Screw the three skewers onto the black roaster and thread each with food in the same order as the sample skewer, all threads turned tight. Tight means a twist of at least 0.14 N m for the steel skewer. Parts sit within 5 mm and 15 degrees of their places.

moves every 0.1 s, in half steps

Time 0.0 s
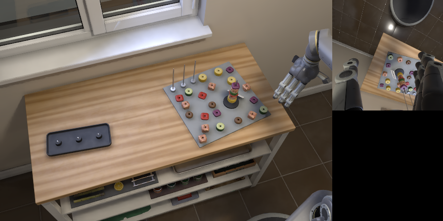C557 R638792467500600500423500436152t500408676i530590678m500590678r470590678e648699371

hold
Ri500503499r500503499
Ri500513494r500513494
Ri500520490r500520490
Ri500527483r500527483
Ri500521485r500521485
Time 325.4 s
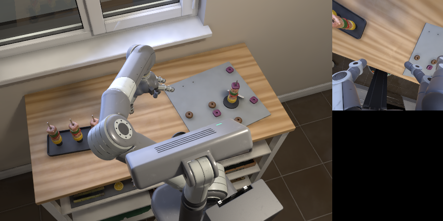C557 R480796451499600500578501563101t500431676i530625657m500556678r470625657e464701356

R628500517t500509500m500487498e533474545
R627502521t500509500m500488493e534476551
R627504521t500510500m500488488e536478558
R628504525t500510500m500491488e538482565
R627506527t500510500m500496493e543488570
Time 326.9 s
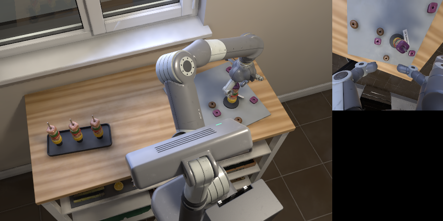C557 R582809478499600499578501563049t500462661i530624658m500534660r470624658e508704419

R605550554t500501498r500501499
R598560556t500501497i500501499
R588572556
R577584551t500500499
R554588538e550576543
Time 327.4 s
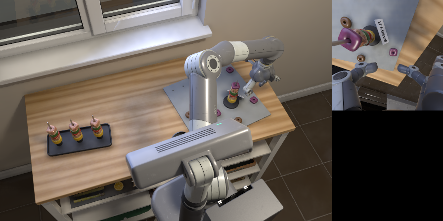C557 R608828491499600499578501563048t500463658i530623658m500535660r470623658e531723437

R532586526
R514568516r500502498
R504546509
R501524504
hold
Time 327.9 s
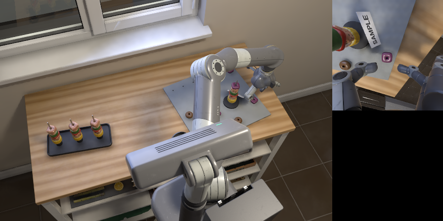C557 R611842494500600500578500563048t500463658i530623658m500535660r470623659e537734442

R498500501
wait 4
R498500499
hold
hold
hold
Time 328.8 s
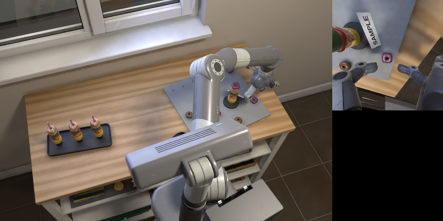C557 R611842494500600500578500563048t500463658i530623658m500535660r470623659e536734442

R500520500
R500542500500498500500
R500554500
R500552500t500504500m500496500r500502498
R500540500t500505500m500495500
